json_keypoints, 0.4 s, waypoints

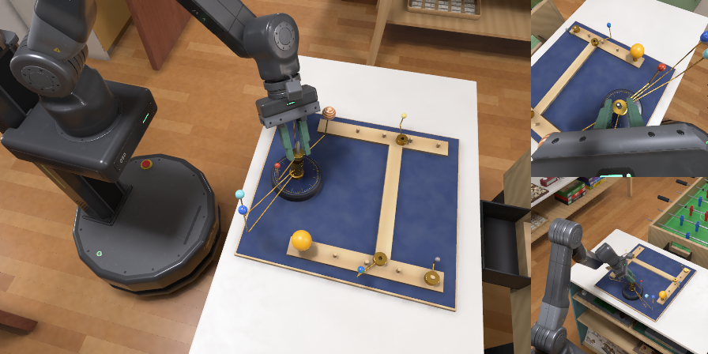R 599 -27 125, 35 -45 -82, -79 -61 0, 25. Camera 682 -452 758, -18 48 -86, 96 28 -4
{"arm": {"points": [556.8, 27.4, 223.8, 616.2, -13.1, 125.2, 580.9, -40.4, 125.2]}}

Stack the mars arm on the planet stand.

{"arm": {"points": [556.7, 27.2, 210.9, 621.0, -9.4, 112.3, 576.2, -44.0, 112.2]}}
